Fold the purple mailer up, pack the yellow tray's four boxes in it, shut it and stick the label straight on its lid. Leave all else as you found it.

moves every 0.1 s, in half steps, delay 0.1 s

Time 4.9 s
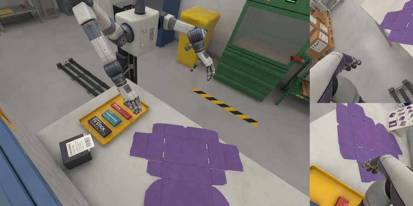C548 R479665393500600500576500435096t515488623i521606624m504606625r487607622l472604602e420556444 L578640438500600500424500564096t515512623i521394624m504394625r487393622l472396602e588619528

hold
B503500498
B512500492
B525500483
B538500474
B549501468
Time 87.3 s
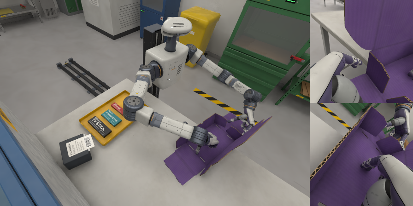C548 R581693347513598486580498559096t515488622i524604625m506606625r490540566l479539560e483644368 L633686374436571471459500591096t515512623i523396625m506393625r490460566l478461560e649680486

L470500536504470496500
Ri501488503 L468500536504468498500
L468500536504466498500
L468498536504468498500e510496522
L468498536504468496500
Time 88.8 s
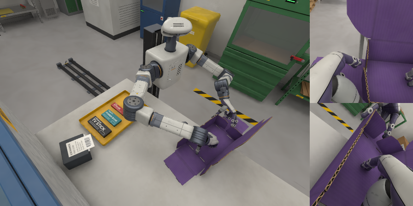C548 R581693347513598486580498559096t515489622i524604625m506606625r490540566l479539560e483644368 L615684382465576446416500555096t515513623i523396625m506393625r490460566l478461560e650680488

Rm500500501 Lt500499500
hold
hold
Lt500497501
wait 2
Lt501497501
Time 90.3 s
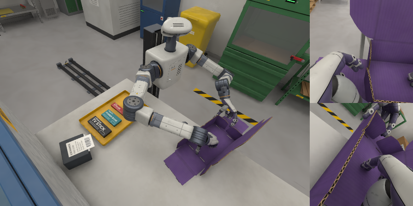C548 R581693347513598486580498560096t515489622i524603625m506606625r490540566l479539560e483644368 L617684385465576446416501555083t515507625i523410626m506408625r490460566l478461560e652681491

L569506545482530486500t500493502i500501500m500502500
L573506549476540480500t500498500i500501500m500502500
Ri501489502 L571506547474546476500t500490500i500502500m500503500
Rm501500500 L571504545472548476500t500493499
L567504539472544478500t500491499e515466596
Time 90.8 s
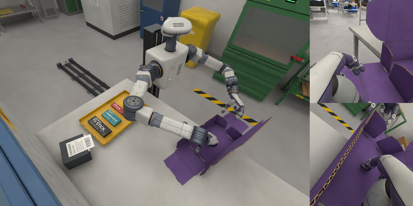C548 R581693347513598486580498560096t515489622i523603625m506606625r490540566l479539560e483644368 L632684397461573444433519572072t515504625i523417626m506417625r490460566l478461560e660682519

L554504529476536482500t500491500
Ri501488503 L546504521480530484500t500489500
L540506515482528486500t501486500i500508499m500507499r500499499l500500499e490532518
L536510512480532484500t500496500i500501500m500500499r500499500l501500500e478572494
L532512508478538480500i500499500m500499500e468592470
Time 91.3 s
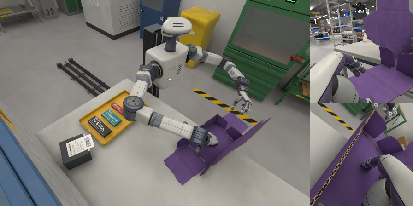C548 R581693347513598486580498560096t515489622i523604625m506607625r490540566l479539560e483644368 L647684407454568443469547582049t515486625i523422626m506422625r490460566l478461559e661680534

Rm500499500 L528516502474542478500t499502500r500500501e467580450
L520520492472546476500
L512522484470548474500
L508524478470548474500
L508524476470548474500
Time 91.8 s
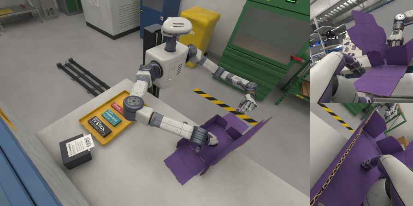C548 R581693347513598486580498560096t515489622i523604625m506606625r490540566l479539560e483644368 L653688408445565447512569572049t515485625i523421626m506421625r490460566l479461560e653697520

L508524474470550474500
L500522472474544476500
L475516462482530484500
L459504459492516490500
L461482463
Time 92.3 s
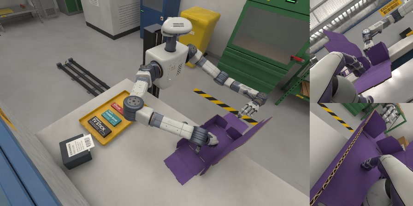C548 R581693347513598486580498560096t515489622i523604625m506606625r490540566l479539560e483644368 L651692402438563453549577541049t515485625i523421626m506421625r490460566l479461560e649692496

L474458472500502498500
L486440484e510476496
L492430488
L488430486
L480432478
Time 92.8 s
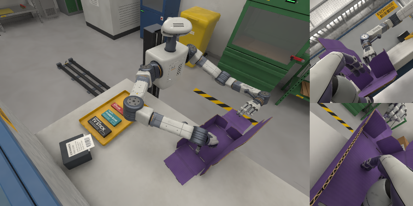C548 R581693347513598486580498560096t515489622i523604625m506606625r490540566l479539560e483644368 L644682396438564454552577538050t515486625i523421626m506421625r490460566l479461560e649687491

L470440472500500502500
L462450467498500504500t501499499
Rm500500501 L453464459496500506500
L447478453496500508500e482500476
L441494451494500510500t500498500e480510476
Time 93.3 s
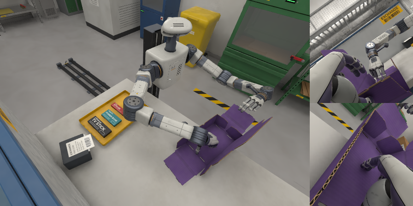C548 R581693347513598486580498560096t515489622i523604625m506606625r490540566l479539560e483644368 L635665390437562453550578536051t515487624i523421626m506421625r490460566l479461560e648683486

L441504451490498512500e478520478
Ri501488503 L441512451488498516500t500498500e470532478
L459512463492500512500t500498500
L504506496502500500500
L546500527508500490500
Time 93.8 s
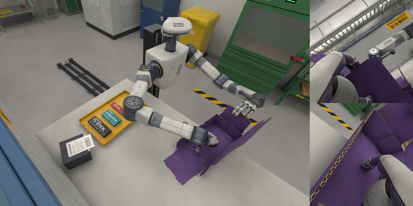C548 R581693347513598486580498560096t515489622i524603625m506606626r490540566l479539560e483644368 L620664379431551449542586530049t515485624i523421626m506421625r490460566l479461560e642687480

Rm499500500 L573502547512500486500t500500501
L579508551512500486500
L579514551510500488500t500501500
L573518547508500490500
L563518539506500492500
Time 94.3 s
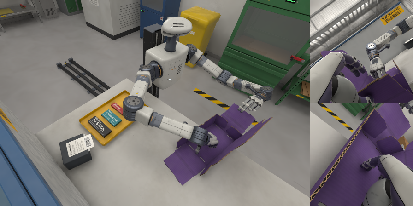C548 R581693347513598486580498560096t515489622i523603625m506606625r490540566l479539560e483644368 L637665391438563453550578537049t515485625i523421626m506421625r490460566l479461560e649682487

L544514525506500494500
L522508510
L508504500
Rm501500500
hold
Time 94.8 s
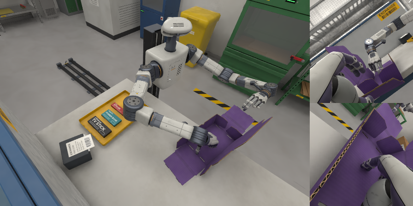C548 R581693347513598486580498560096t515489622i523603625m506606625r490540566l479539560e483644368 L646667398441567455554574540050t515486624i523421626m506421625r490460566l479461560e652680491

hold
hold
L502504494
L502504492
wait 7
L520514512
L536526528
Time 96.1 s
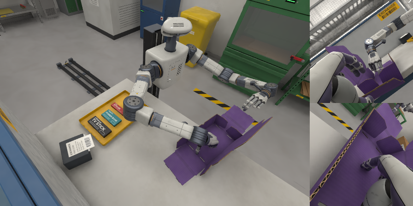C548 R581693347513598486580498559096t515489622i524603625m506606625r490540566l479539560e483644368 L646667398441567455554574540049t515486624i523421626m506421625r490460566l479461560e652679491

L542542531
L538552525502500498500
L530560520
L522558512504500496500
L500542494e500508504
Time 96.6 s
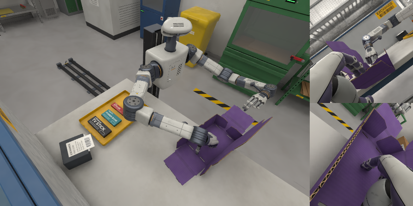C548 R581693347513598486580498559096t515489622i524603625m506607625r490540566l479539560e483644368 L655678405441568456554574540050t515486624i523421626m506421625r490460566l479461560e653683496

L478522476e496508496
L466508468e494508492
L462498467
L462484467500500502500
L457474463
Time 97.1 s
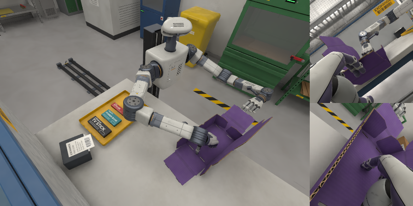C548 R581693347513598486580498560096t515489622i524603625m506607625r490540566l479539560e483644368 L650683401442569457555572541050t515486624i523421626m506421625r490460566l479461560e652685495

L459466463498500502500
L460466465498500502500
L460468465498500502500m500499500
L458470465
L457478463500500502500
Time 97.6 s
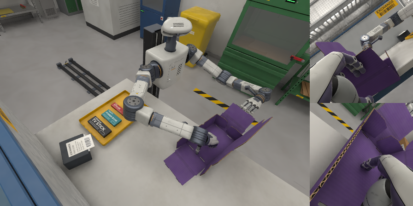C548 R581693347513598486580498560096t515489622i524603625m506607625r490540566l479539560e483644368 L638674393441567456554574540049t515486624i523421626m506421625r490460566l479461560e649685490

L462486465e492492480
L460490465e492492482
L462492467
L462496465
L464500466502500498500
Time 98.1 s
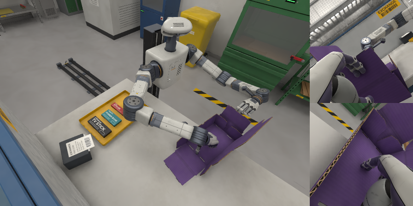C548 R581693347513598486580498560096t515489622i524603625m506607625r490540566l479539560e483644368 L627669385440567456554574540050t515486624i523421626m506421625r490460566l479461560e646683484

L466504466504500494500
L466506468506500492500
Rm501499500 L468514468508500490500i501499500
L470522470510500490500i501497500
L474532474510500488500
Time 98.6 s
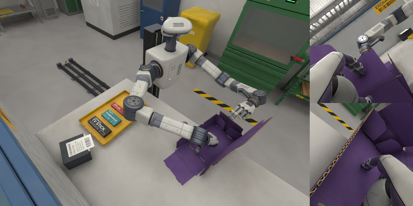C548 R581693347513598486580498559096t515489622i524603625m506607625r490540566l479539560e483644368 L618669378444572458558570542049t515486624i523423625m506421625r490460566l479461560e643680478

Rm500499500 L480534480508500490500i500496500
L490526486506498494500
Li499500500
L502506494500500498500i500501500
hold
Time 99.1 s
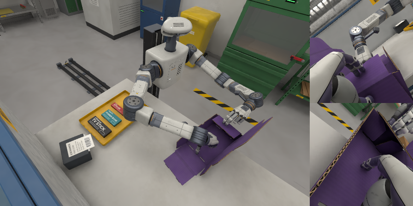C548 R581693347513598486580498560096t515489622i524603625m507606625r490540566l479539560e483644368 L614674375449577462562563546051t515486624i524419625m506421625r490460566l479461560e641680476

Lm500500501
L500506494502500500500
Rm499500500 L500508494506500494500t500489500i500511500m500510500
L496512490516500480500t500488500i500512500m500512500
L494516488524500470500t500501500i500512500m500513500e502446482
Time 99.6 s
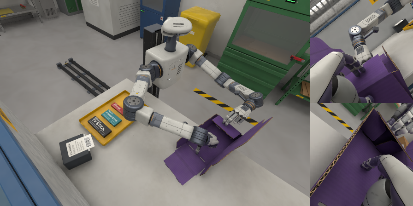C548 R581693347513598486580498560096t515489622i524603625m507606625r490540566l479539560e483644368 L614675375451579463563562547048t515484624i524423625m506421626r490460566l479461560e641679475

L492520488530500464500i500506500m500507500e498434480
L494526490530500464500t500492499i499503499m500504498r500500499l500500499
L498530492528500466500r500500498l500500498
L502530494526500468500
L502522494522500474500t500493499i500502500m500502500r500500498
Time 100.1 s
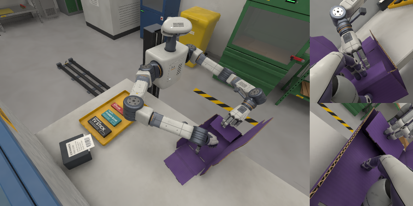C548 R581693347513598486580498560096t515489622i523603625m506606625r490540566l479539560e483644368 L613677374474595480576533556036t515482624i524432625m506430625r490460566l479461559e640664470

L502520494518500478500i500504500l500500499
L504520496516500480500
L504520496516500480500
L506522496514500484500
L510524500510500488500
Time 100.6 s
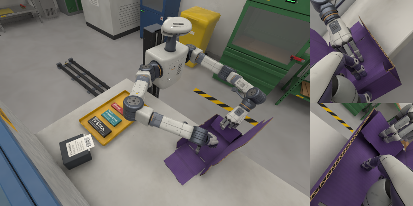C548 R581693347513598486580498559096t515489622i523604625m506606625r490540566l479539560e483644368 L613680375497600497580505559031t515477624i524432625m506431624r490460563l479461557e635656465

L518524504508500492500t501495499i500502499
Rm501500500 L520524506
hold
hold
hold
